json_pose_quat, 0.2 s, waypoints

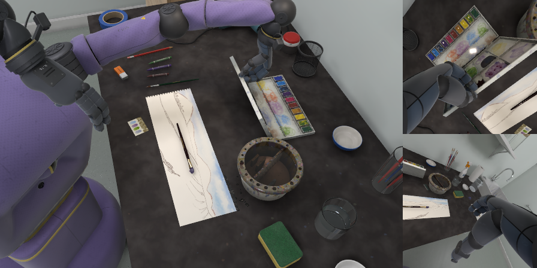R 407 75 343, 0 0 -100, 100 0 0, 83, tips 17 -11 104, 26 92 107, 7 92 107. L 570 523 136, -58 -57 -58, -41 -41 82, 0, tips 17 -33 105, 26 -47 106, 7 -47 106. Camera 795 -185 826, -27 53 -80, 88 47 1
{"right": {"position": [0.407, 0.075, 0.343], "rotation": [0.000, -0.707, -0.707, 0.002], "gripper": 0.083, "thumb": [0.017, -0.011, 0.104], "index": [0.026, 0.092, 0.107], "middle": [0.007, 0.092, 0.107]}, "left": {"position": [0.570, 0.523, 0.136], "rotation": [0.423, 0.819, -0.344, -0.178], "gripper": 0.000, "thumb": [0.017, -0.033, 0.105], "index": [0.026, -0.047, 0.106], "middle": [0.007, -0.047, 0.106]}}

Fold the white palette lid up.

{"right": {"position": [0.407, 0.075, 0.342], "rotation": [0.000, -0.707, -0.707, 0.001]}, "left": {"position": [0.569, 0.522, 0.135], "rotation": [0.423, 0.820, -0.343, -0.178], "thumb": [0.018, -0.041, 0.102], "index": [0.026, -0.042, 0.103], "middle": [0.007, -0.046, 0.105]}}
